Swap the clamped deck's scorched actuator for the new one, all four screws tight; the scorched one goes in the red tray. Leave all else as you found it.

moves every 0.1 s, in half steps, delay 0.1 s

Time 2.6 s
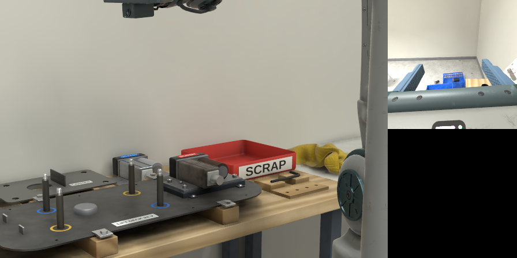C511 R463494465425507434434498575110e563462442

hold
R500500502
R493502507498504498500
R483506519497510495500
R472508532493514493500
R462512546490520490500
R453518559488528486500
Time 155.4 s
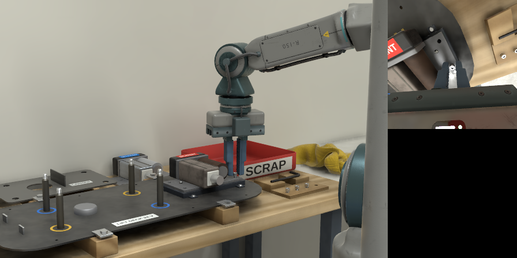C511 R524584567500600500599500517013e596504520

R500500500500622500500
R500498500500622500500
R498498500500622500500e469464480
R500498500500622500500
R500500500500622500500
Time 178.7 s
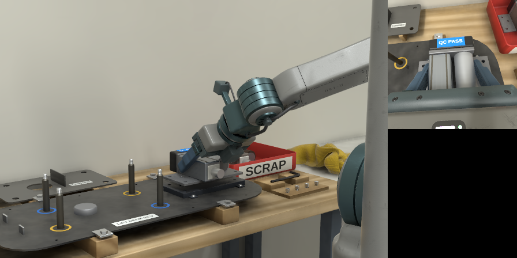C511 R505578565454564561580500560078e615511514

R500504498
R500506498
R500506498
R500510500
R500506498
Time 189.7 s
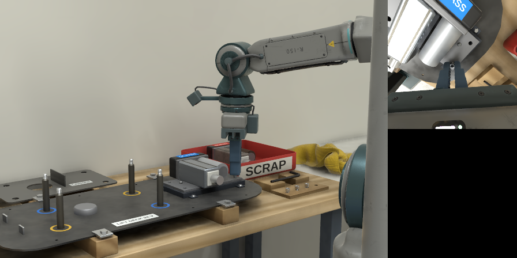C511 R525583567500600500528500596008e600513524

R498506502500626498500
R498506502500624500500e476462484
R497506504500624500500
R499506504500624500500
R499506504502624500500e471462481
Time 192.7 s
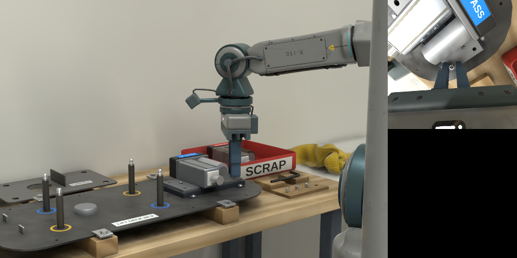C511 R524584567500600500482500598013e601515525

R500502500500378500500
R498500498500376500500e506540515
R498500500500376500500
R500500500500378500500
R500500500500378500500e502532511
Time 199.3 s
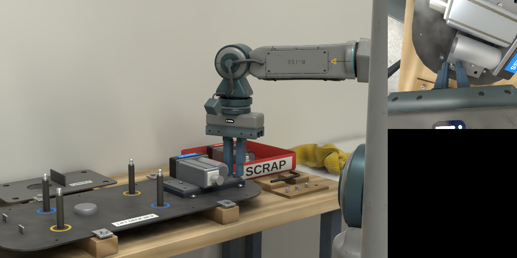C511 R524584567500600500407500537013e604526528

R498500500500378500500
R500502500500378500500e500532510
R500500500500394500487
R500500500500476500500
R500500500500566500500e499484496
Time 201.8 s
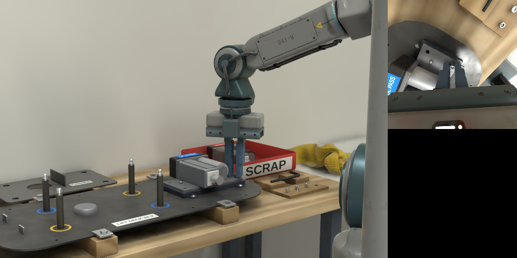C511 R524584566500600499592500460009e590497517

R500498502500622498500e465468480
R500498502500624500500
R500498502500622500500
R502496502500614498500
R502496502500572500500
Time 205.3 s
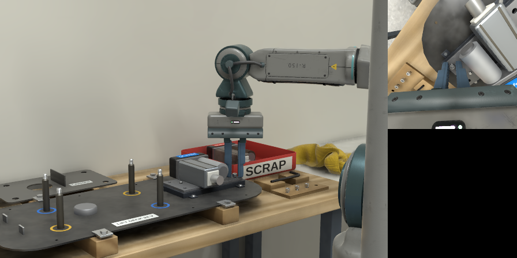C511 R524584567500600500400500493013e604530530

R500500500500386500487e501528508
R500500500500426500500
R500500500
hold
R500500500500508500500
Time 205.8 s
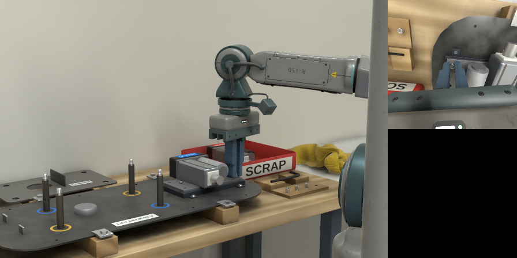C511 R524584567500600500434500425009e604535531

R500500500500550500500
R500500500500596500500e499478494
R500500500500618500500
R500500500500622500500e497474493
R500500500500622500500
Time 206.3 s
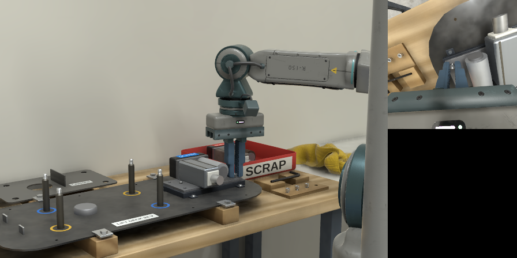C511 R524584567500600500404500473009e604531530

R500500500498622500500
R498500500498624500500e493470491
R498500500500624498500
R498500500500622498500e492466488
R498500500500622500500
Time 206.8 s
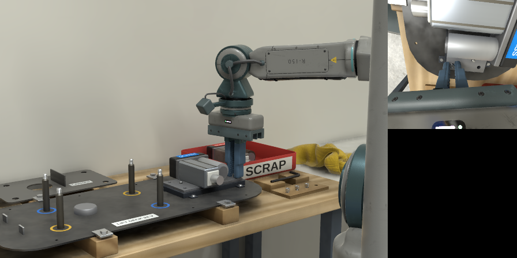C511 R525584567500600500434500575009e603523527

R498500500500622500500e492464486
R498500502500624500500
R498500502500624498500e486462485
R498500502502622498500
R498498502502622498500
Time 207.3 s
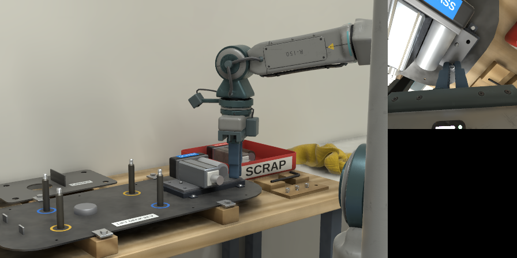C511 R525585567500600499539501592009e600513524

R498498502502624500500e479458482
R497498504500624500500
R499498504500622500500
R499498504502622498500e471460479
R499498504502624498500
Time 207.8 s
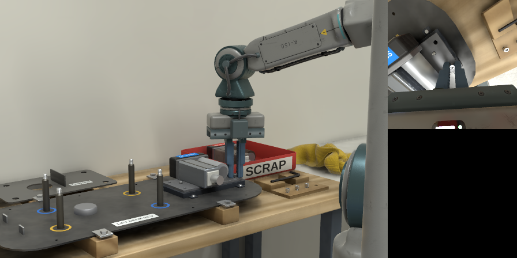C511 R524585566500600499600500505009e594502519

R499498504502624498500
R500498502500622498500
R500498502500622498500e465466480
R502498502500622500500
R502498502500622500500
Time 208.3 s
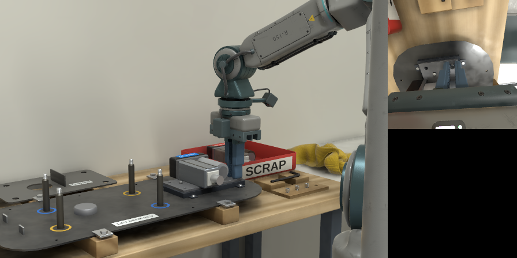C511 R524585566500600500547500412009e585492513

R502498502500606498500
R502498500500524498500e493494495
R502498500500434498510
R502498500500388500504
R502498502500378500500e541532521
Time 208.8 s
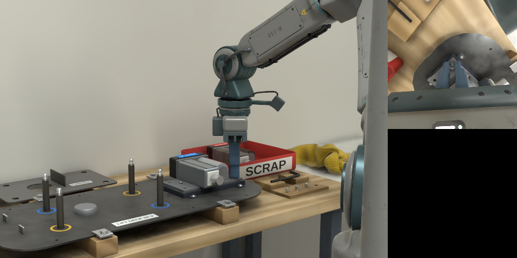C511 R524585566500600500507500400009e581489511

R500500500500376502500
R500502500500376502500
R500500498500376500500e535538522
R498500500500378500500
R500502500500378500500
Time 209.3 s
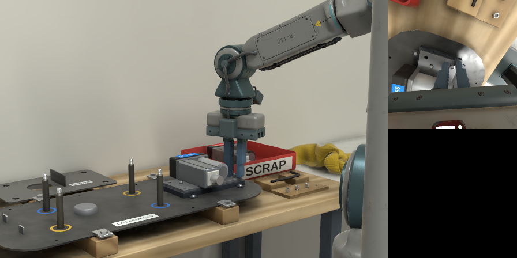C511 R524584567500600500593500463013e591498517

R500502500500378500500e529544521
R500500500500376502500
R500500502500376502500
R498500500500378500500
R498500500500378500500e517542517
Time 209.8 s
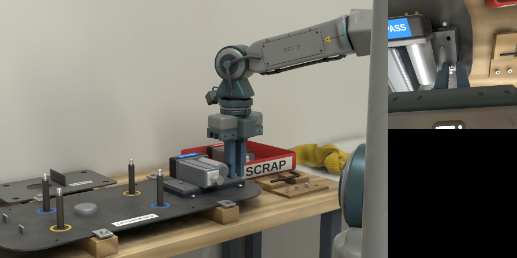C511 R524584567500600500574500568013e598509522

R500500500500378500500
R502502500500378502500
R500500498500376500500e514540515
R500500500500376500500
R498502500500378500500
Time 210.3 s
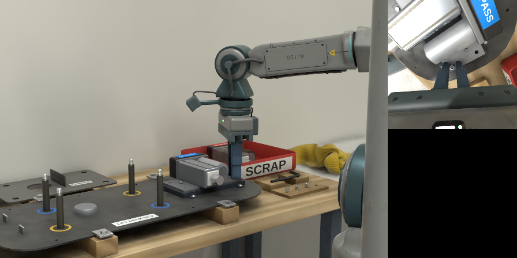C511 R524584567500600500471500596013e602520526

R498502500500378500500e506538513
R500500500500376500500
R500500500498376500500
R500500500500378500500e500532510
R500500500500378502500
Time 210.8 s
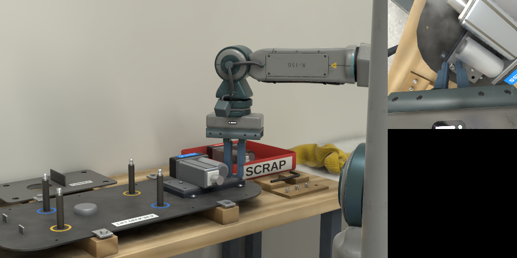C511 R524585567500600500401500515013e604529529

R502502500500378500500
R500500500500386500500e499526508
R498500500500426500500
hold
R500500500500496500500
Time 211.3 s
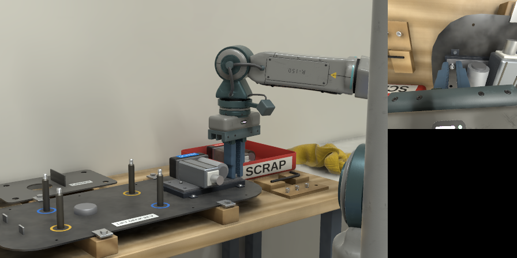C511 R524585567500600500432500427013e604536531

R500500500
R500500500500500500487
hold
hold
hold
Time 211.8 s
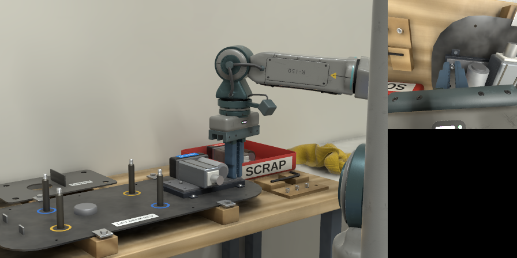C511 R524585567500600500434500425009e604536531

R500500500500508500500
R500500500500550500500
R500500500500594498500e499482496
R500500500500618498500
R500500498500622500500
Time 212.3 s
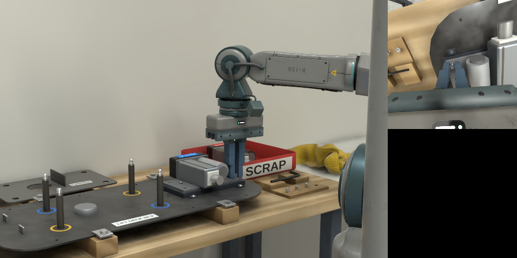C511 R524585567500600500407500462009e604534531

R500500498500624500500e497470491
R500500498500622500500
R498500498498622500500
R498500500498624500500e493468491
R498500500500624500500
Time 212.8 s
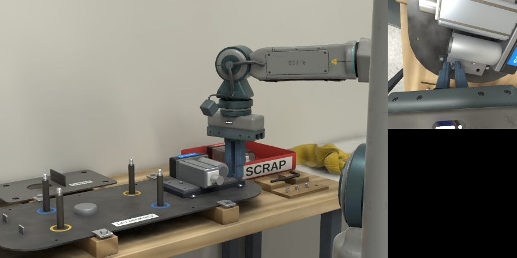C511 R525585567500600500426500567009e603525528

R498500500500622500500e492468488
R498500500500622500500
R498500502500624500500e486464487
R498500502500624500500
R498500502500622500500
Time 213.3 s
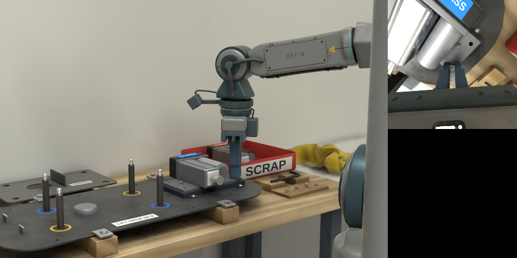C511 R525585567500600500529500596009e601516525

R498498502500622500500e480460484
R498498502500624498500
R497498504500624500500e476462484
R497498504500624500500
R499498504502622500500
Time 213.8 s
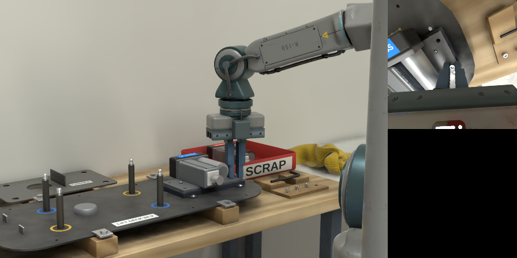C511 R524585566500600499599500516009e596505520

R499498504502622498500e471460479
R499498504500624498500
R500498502500624500500
R500498502500622498500
R502498502500622498500e463468479
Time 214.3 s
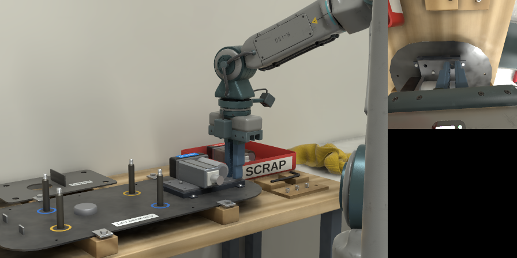C511 R524585566499600500557500418009e588495515

R502498502500622498500
R502498502500606500500
R502498500500524498500
R502498500500434498510e522516512
R502498500500388500504
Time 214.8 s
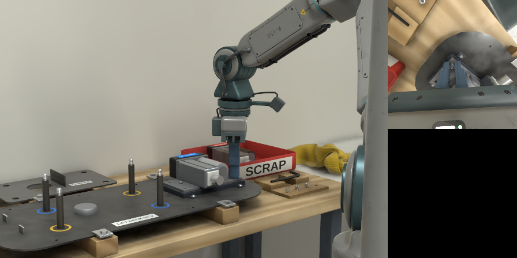C511 R524585566500600500496500400009e580489511

R502500500500378502500
R498502500500376500500
R498502500500376500500e537538522
R500500500500376500500
R502500500500378500500
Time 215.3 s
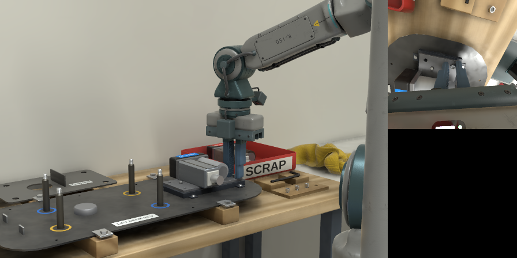C511 R524585567500600500588500453013e590497516

R500500500500378500500e531542521
R498500500500378502500
R500500500500378502500
R500500500500376500500e523544520
R498502500500376500500
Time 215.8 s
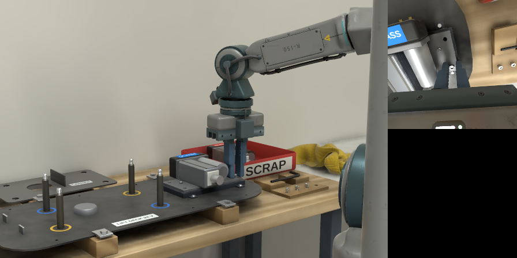C511 R524585567500600500581500559013e597507521

R500502500500378500500
R500500498500378500500e516540515
R500500498500378500500
R500502502498378500500
R500500500500376500500e508540514
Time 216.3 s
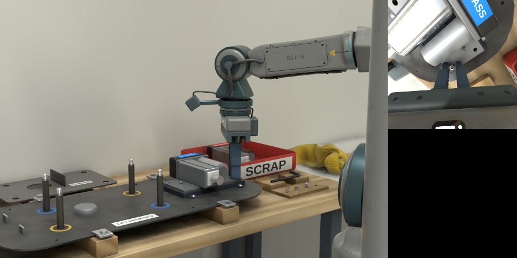C511 R524585567500600500482500598013e602518526

R498500500500376502500
R500500500500378502500
R500500500500378500500e502534513
R498500500500376500500
R500500500500376500500
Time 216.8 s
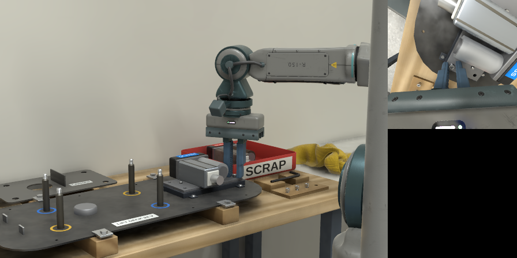C511 R524585567500600500404500527013e604528529

R500500500500376500500e498528510
R500500500500378500500
R500502500500394500487e501530508
R500500500500476500500
R500500500500566500500
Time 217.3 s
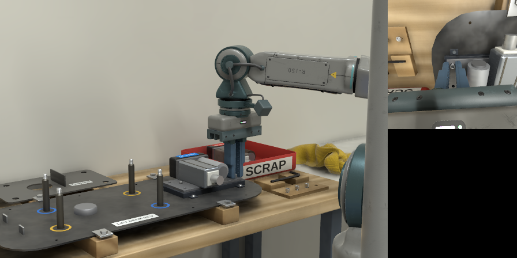C511 R524585567500600500426500433009e604535531

R500500500500614498500e499472492
R500500500500624500500
R500500500500624500500e497470491
R500500500500624500500
R498500500500622498500e495470491
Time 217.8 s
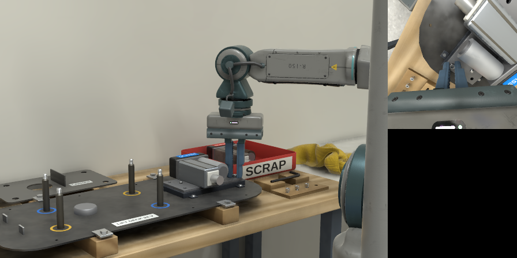C511 R525585567500600500404500528008e604529529

R498500500500622498500
R498500500500624500500
R498500500500624500500e494466489
R498500500500622500500
R498500502500622500500
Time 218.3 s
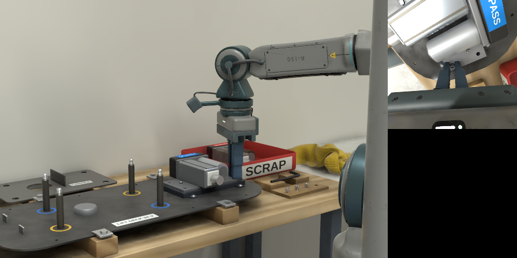C511 R525585567500600500484500599008e602520527

R498500502500624500500e486462485
R498500502500624500500
R498500502500624498500e482462485
R498500502500622498500
R498500502502622498500
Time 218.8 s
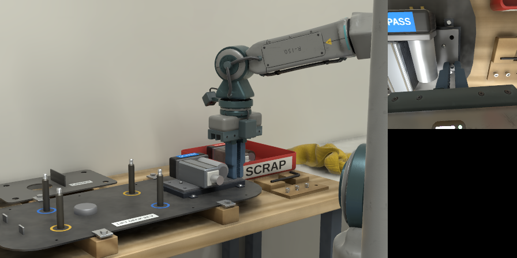C511 R524585566500600499582500557009e599510523

R499500504502624500500e477460480
R499498504502624500500
R499498504500622500500
R500498502500622498500e469462480
R500498502500624498500
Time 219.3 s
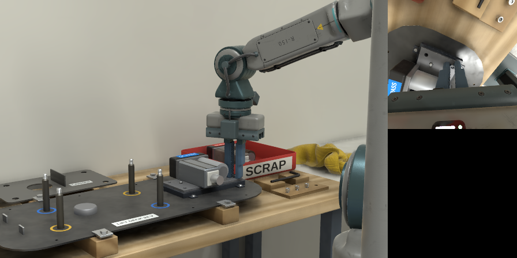C511 R524585567500600500587500451009e592499517

R500498500500624500500
R500498500500624500500
R500498502500624498500e463470479
R500498502500614498500
R500498502500572500500
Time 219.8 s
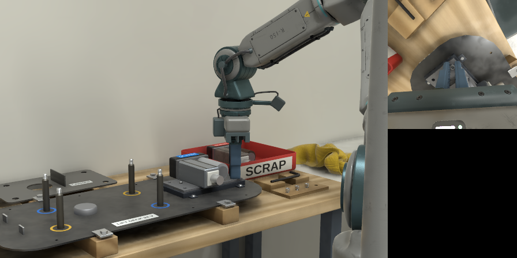C511 R524585566500600500494500400009e582490512

R500498502500528500500
hold
hold
R500498500502500500510
R500498500502500500507
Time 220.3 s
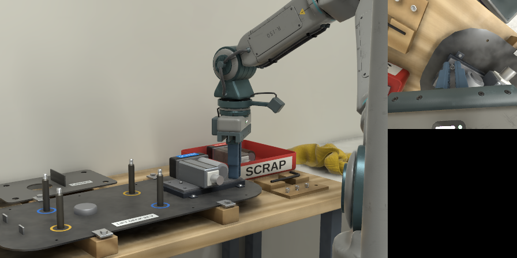C511 R524585567500600500472500404011e579488511

R500498500500496500500
R502486500500482500500
R506474503500460500500
R519472507500432500500
R534478512500406500500e550518506
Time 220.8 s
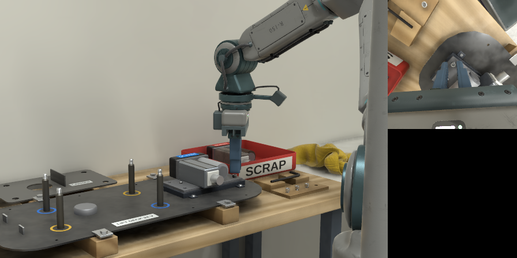C511 R525581567500600500492500400016e581488510

R550488519500392500500e565528511
R557496522500384500500e567536513
R559500524500382500500e565540513
R561500525500382500500e563544511
R561502525500382500500e561546508
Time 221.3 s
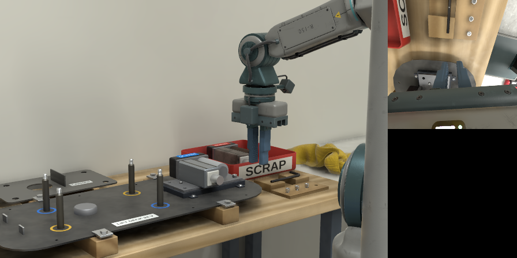C511 R539579573500600500580500440016e597495512

R561504523500382500500e559548508
R563512525500384500500
R565522525500386500500
R563540525500392500500
R559550522500402500500
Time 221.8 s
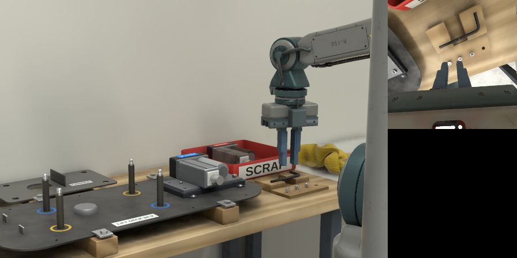C511 R555582579500600500591500541016e612508514

R548546518500424500500e535554508
R534534514500448500500
R517520507500474500500
hold
hold
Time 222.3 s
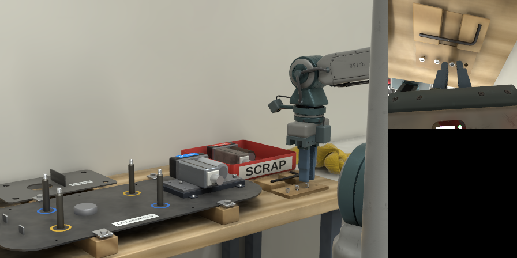C511 R565591583500600500560500580016e620520516

R500500498500500500500
hold
hold
R498504500
R498508500500498500500
R500512500
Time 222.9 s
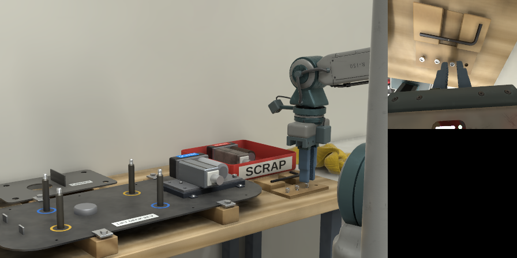C511 R565591583500600500560500580016e620520516

R500510500
R500508500
hold
R500502500
R500500500500498500484
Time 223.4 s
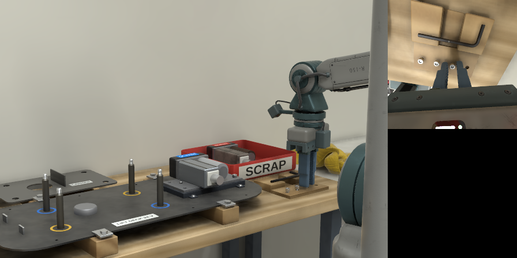C511 R565594583500600500559500580016e620521516

hold
hold
hold
R500496500
R500482500
R500462500
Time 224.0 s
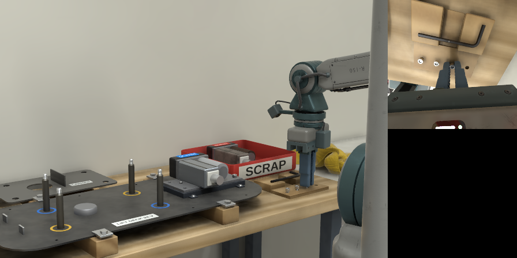C511 R565594583500600500559500581008e620521516

R500434500
R500410500e491462484
R496394499500498500500e489460484
R490396496500492500500e484462487
R469418489500468500500e478472496
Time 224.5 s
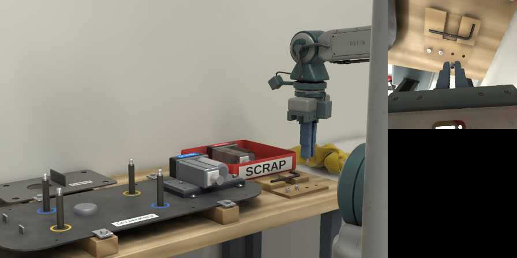C511 R564575583500600500558500581008e618513513

R443446480500440500500e476490510
R415474473500414500500e472506524
R398492466500396500500e466516535
R391500463500388500500e459522540
R393502463500388500500e454526543
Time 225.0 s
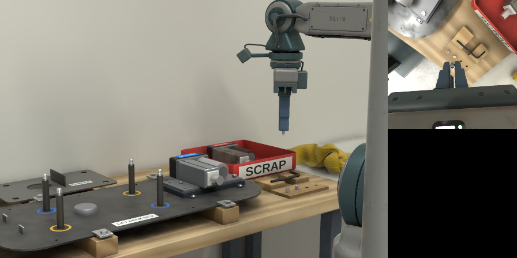C511 R548562577500600500502500600008e611511516

R391502463500388500500e446526544
R393500463500388500500e440526543
R391500463500386502500
R393500463498386502500
R393500463500388500500
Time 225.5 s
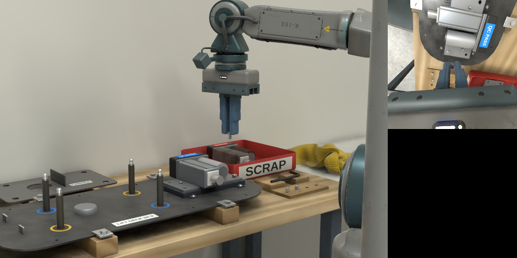C511 R519562567500600500415500553008e596517527

R394504466500388500500
R406516468500388502500e425514522
R425536475500390502500e444520517
R456560484500396502500e470540519
R481580493500406500500e492558521
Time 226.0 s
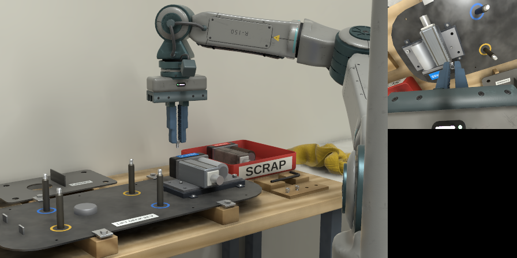C511 R494566559500600500411500454008e577522534

R496574499500428500500
R500552498500452500500
R500524500500476500500
R500508500
hold
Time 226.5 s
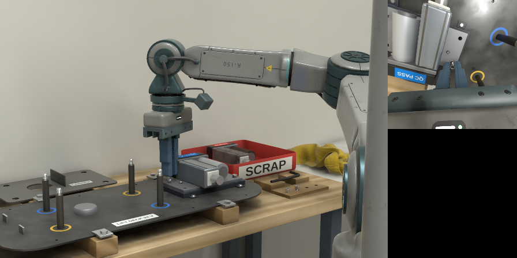C511 R491581558501600500450500413008e576533538

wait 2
R502500502
R502502502502500502500
R500504502
R500504500500500500500
R498504498
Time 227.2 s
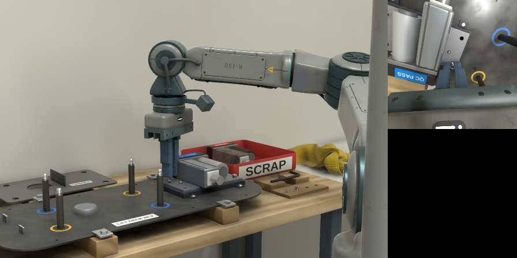C511 R491582558499600500450500413008e577533538

hold
hold
hold
R502504500
R502506500
R500506500
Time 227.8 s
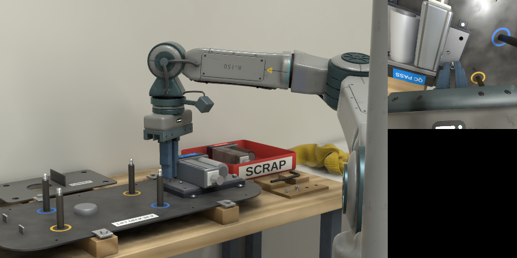C511 R491582558500600500450500413008e576533538

R500504500
hold
R500504500500508500500
R500502500500550500500
R500504500500594500500e501486496
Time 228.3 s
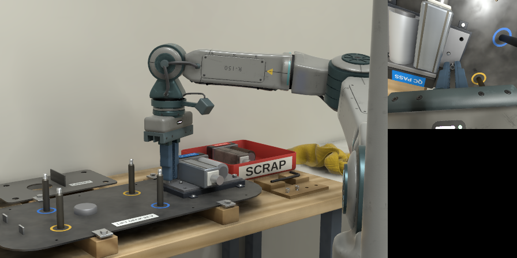C511 R491583558500600500448500414008e576534538

R500504500500618498500
R500504500500624498500e499478494
R500504500500624500500
R500504500500624500500
R500504500500624500500e498472489
